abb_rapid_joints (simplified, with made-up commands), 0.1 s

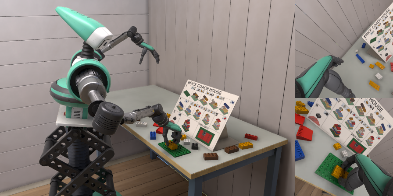R joints 35 77 -50 129 40 -50 46, 435 -229 798, 0 1 -100, 97 26 0, 25, tips 14 26 124, 22 66 125, 6 66 125, -10 43 55, -22 42 51. L joints 94 82 -52 122 83 -90 39, 448 312 1113, 0 0 -100, -100 -1 0, 96, tips 15 12 123, 21 -106 124, 4 -106 125, -13 -107 122, -28 -104 102. Torso joints 218. Base. Camera 49 -1446 1426, 20 93 -30, 98 -22 -1
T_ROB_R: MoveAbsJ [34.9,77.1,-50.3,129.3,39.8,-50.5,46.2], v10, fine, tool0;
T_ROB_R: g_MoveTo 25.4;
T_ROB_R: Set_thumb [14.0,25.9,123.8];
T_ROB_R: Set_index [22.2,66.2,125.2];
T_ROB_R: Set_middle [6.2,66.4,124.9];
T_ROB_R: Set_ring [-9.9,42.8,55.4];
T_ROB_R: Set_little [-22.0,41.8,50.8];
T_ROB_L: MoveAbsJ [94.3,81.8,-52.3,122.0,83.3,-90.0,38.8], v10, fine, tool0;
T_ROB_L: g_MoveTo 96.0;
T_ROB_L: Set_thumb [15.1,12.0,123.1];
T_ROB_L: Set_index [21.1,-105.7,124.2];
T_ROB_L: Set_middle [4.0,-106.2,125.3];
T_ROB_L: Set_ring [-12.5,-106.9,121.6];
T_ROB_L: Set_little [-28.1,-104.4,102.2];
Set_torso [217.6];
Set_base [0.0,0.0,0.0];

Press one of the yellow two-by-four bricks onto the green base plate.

T_ROB_R: MoveAbsJ [34.4,76.6,-50.6,128.8,38.9,-50.0,46.3], v40, fine, tool0;
T_ROB_R: g_MoveTo 10.5;
T_ROB_R: Set_thumb [17.5,58.2,111.0];
T_ROB_R: Set_index [21.0,48.5,119.1];
T_ROB_R: Set_middle [5.4,51.9,118.9];
T_ROB_R: Set_ring [-10.2,42.3,56.0];
T_ROB_R: Set_little [-21.5,41.6,51.1];
Set_base [0.0,-0.2,0.0];
